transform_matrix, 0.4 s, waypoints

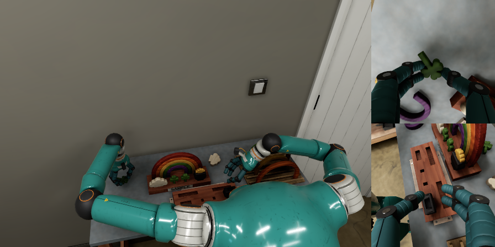R 329 1 123, 8 62 -78, 97 -23 -8, 29, tips 0 -24 145, 12 23 147, -12 22 146. L 479 449 42, 2 -1 -100, 47 -88 2, 28, tips 0 22 145, 12 -23 146, -12 -23 146. Base. Camera -372 332 1016, 76 -16 -63, -21 -98 -1
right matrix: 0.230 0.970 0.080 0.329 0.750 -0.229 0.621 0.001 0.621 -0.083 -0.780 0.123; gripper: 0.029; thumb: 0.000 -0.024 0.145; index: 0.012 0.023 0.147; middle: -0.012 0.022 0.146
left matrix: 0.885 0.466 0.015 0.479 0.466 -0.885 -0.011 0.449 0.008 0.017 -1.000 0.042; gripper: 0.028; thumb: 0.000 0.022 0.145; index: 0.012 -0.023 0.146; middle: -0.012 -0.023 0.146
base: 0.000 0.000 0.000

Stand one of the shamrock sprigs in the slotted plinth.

right matrix: 0.684 0.698 0.211 0.372 0.420 -0.614 0.668 0.015 0.596 -0.369 -0.714 0.163; gripper: 0.030; thumb: 0.000 -0.024 0.146; index: 0.012 0.022 0.146
left matrix: 0.771 0.630 0.098 0.431 0.635 -0.746 -0.198 0.369 -0.051 0.215 -0.975 0.085; gripper: 0.012; thumb: 0.000 0.011 0.142; index: 0.012 -0.015 0.144; middle: -0.012 -0.015 0.144
